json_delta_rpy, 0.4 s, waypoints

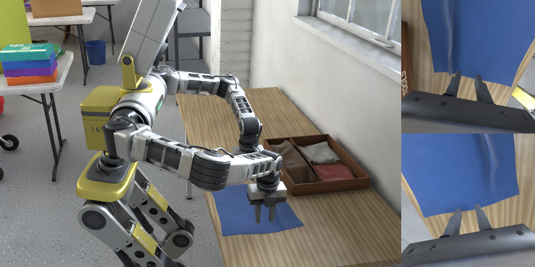R 462 -157 47, 0 0 -100, 97 24 0, 32. L 406 69 47, 0 0 -100, -97 -24 0, 32. Base. Camera 364 -1153 866, -9 88 -47, 99 10 0

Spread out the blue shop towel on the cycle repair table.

{"right": {"position": {"x": -0.7, "y": 0.0, "z": -34.7}, "rotation": {"roll": 0.1, "pitch": 0.1, "yaw": -0.1}}, "left": {"position": {"x": 1.5, "y": 0.2, "z": -34.0}, "rotation": {"roll": 0.0, "pitch": 0.1, "yaw": 0.0}}}
